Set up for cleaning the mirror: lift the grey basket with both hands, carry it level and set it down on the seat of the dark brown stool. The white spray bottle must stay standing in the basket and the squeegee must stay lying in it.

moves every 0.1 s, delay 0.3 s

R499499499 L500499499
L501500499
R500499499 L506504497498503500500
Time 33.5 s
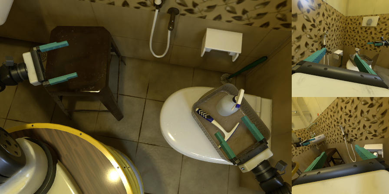C574 R573712286448507585585512551110e559641196 L431699340594507534532516407110e353608321

L515511495495506501500e507507508
L526518493493510502500e510511511
L535526489491514504500e516515516
L542533487488516506500e523518520
L548539485487517509500e529521522
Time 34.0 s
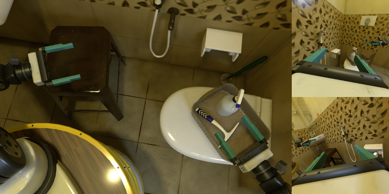C574 R573712286448507585585512551110e559641196 L438703339596510525524510403110e355611324

L553544483487518512500e534524524
L556549483487517515500e540526524
L559552486489515518500e546528523
L562554491492512520500e551529521
L565553496494508522500e556530518
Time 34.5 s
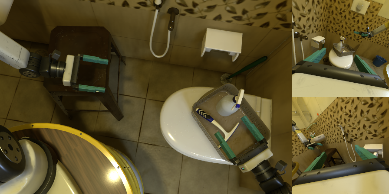C574 R573712286448508585585512551110e559640196 L462723332596526492495489401110e367620333

L568550501497503522500e559529513
L570545507501497521500e560529508
L572539511503492519500e560529503
L573531514505488516500e559529498
L573523515506484512500e557528494
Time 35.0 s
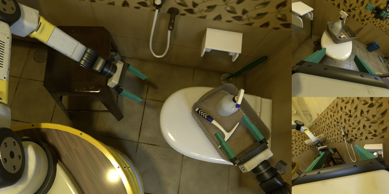C574 R573712286448508585585512551110e559640196 L502755330576560474489472404110e402641345

L570515515506481509500e554526490
L564507513506479505500e550524487
L556502510505479502500e544522485
L549498509505480500500e538520484
L540496506504482499500e533518484
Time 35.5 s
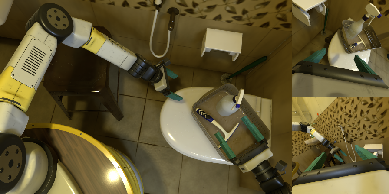C574 R573712286448508585585512551110e559640196 L541767338565576500522481404110e433654341

L531495504503485498500e526515486
L522495503502488497500e520511488
L514495502502492498500
L507497500501496499500
hold
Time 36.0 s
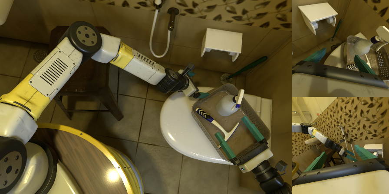C574 R573712286448507585585512551110e559640196 L562765342563574525550485415110e449662334

hold
hold
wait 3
L498499499
hold
hold
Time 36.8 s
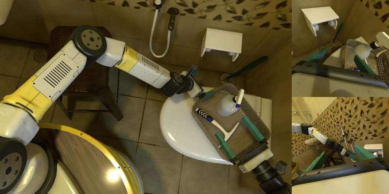C574 R573712286448507585585512551110e559640196 L564765342563573527553486416110e451663333

R500500499500500500460
R505504498499503500460
R511509495497506501460
R519517491494510502500
R527524489491514502460
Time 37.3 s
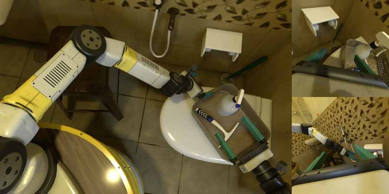C574 R574713285450508586586513549110e559641195 L564765342563573527553486416110e450663333

R533530487489517503466
R536534486488520503500
R537537485486522503500
R537538485485523504500
R536538486485525504500
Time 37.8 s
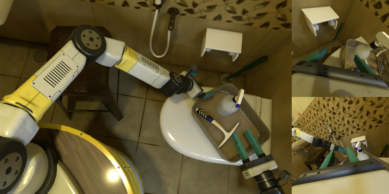C574 R589727280474521594595523521046e559643189 L564765342563573527553486416110e450663333

R534538488485525504500
R531537489485525504500
R528536490485525504500
R524534491485524503500
R521530493485523503500e498510501
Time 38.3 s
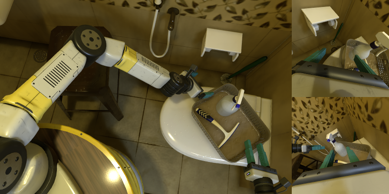C574 R609748273513546588591530471046e559643185 L564765342563573527553486416110e450663333

R514524496488519503500
R507517498491513503500
R504515499493511502500
R505513499493511502500
R506513499493512502500
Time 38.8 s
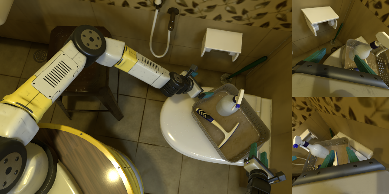C574 R619764269538566565571524434046e558648185 L564765342563573527553486416110e451663333

R506511499493512501500
R504508499494509501500
R504505500496507500500
R502502500498504500500
hold
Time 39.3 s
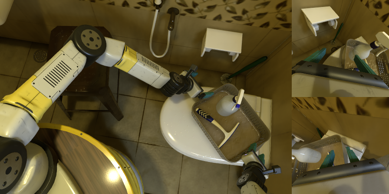C574 R621771269546574548556517419046e557643206 L564765342563573527553486416110e451663333

hold
hold
L500499500
hold
hold
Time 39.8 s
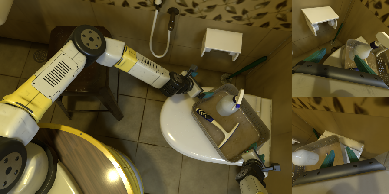C574 R622772269548575545553516417046e556643211 L564765342563573527553486416110e450663333

R499498499
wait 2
R499499500
hold
R500501501 L501501496500499500460
R501505502 L504504490500499499460
R502511502499499500500 L508510485500500499460
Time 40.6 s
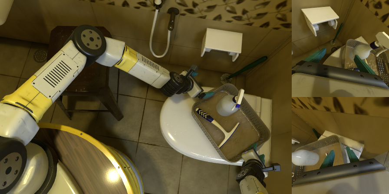C574 R622771269548575545553516417046e556643211 L564765342563573527553486416110e451663333

R503515502 L510518484501500500500
R504517503 L510523487501499500500e518519481
R502518503 L509527492500499499460e520516480
R502517502 L507528497500499499472e520514480
R502516502 L506526500e520513480
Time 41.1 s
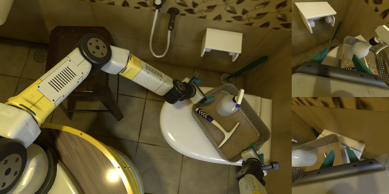C574 R624778270547576545554515417046e554652210 L569772336563573528554486417074e456670327

R501513502 L505522501e516512481
R501510502 L503518501e513510484
R500507500 L501512501e511506488
R500504500 L501506501e509502491
R499501500500500500460 L501502500500500500460e507501494
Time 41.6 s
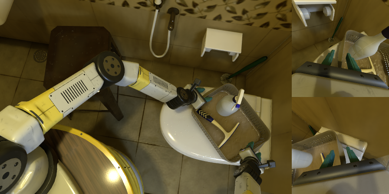C574 R625787272547576545554515417046e550665209 L572786335563572529555485417046e465677318

R499500500500500500460 L499501500500500500460
R498499500500500499460 L499500500500500500460
R498499500
L499499499500500500466
R499499500500500500470
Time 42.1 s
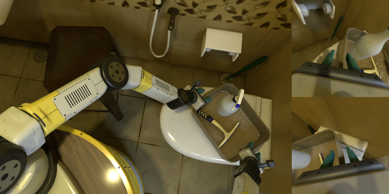C574 R625789272547576545554515417046e549668208 L573788336563572529555485418034e467677316

R498498500
hold
hold
hold
hold
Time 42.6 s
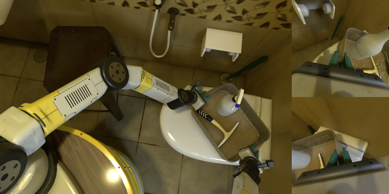C574 R625789272548576545554515417019e549668209 L573788336563572529555486418019e467677316

R498491501 L499492500
R497482502501499501500 L497483500500500500500
R495470504501498500500 L494471501
R492464506501498500500 L489466501500499499500
R490465508501497500500 L485467503500498499500
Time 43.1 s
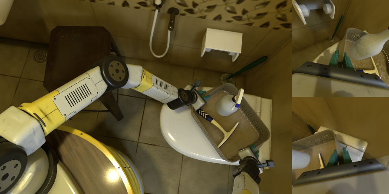C574 R625787272548576544554514417019e549666209 L572787336562573529555486418019e467677316

R489471508501497501500 L485472502500498499500
R492481505 L490482502
L496492501
hold
L500498499
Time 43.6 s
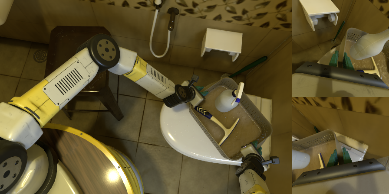C574 R621771275546576546558514419019e555643215 L566771337560573532559487420019e460663328

hold
hold
hold
R498498501 L500497500
hold
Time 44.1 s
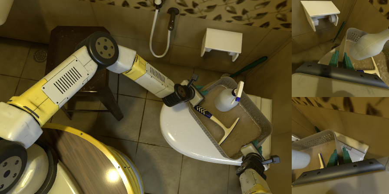C574 R621771275546576546558514420019e555643215 L566771337560573532559487420019e460663328

hold
hold
R494493503502499500500 L495492499500500498500
R490486506502497500500e503492494 L488486500500499498500
R485479512501496501500e503483497 L479479502499497498500
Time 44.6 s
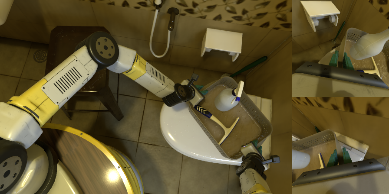C574 R621771275546576546558514420019e555643215 L566771337560573532559487420019e460663328

R480474516501494501500 L471474504499496499500
R473472521501493501500 L462472505499494499500
R469473525501491501500 L455472506499493498500e464483519
R465476528502491501500 L451475507499492498500
R463480528502490501500 L450478506500492498500
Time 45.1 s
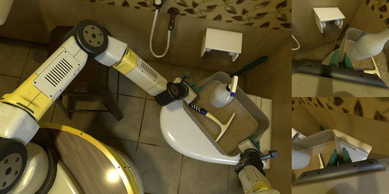C574 R613761281542576549564514424019e555631218 L553761339557573538565487425019e448656336

R462483529501490501500 L448483506499492498500
R460487530501490502500 L447486506499492499500
R459491532502490502500 L446489506500491499500
R458494532502490502500e495500510 L446493506500491498500
R456496532501490501500e494502513 L446496506499491498500
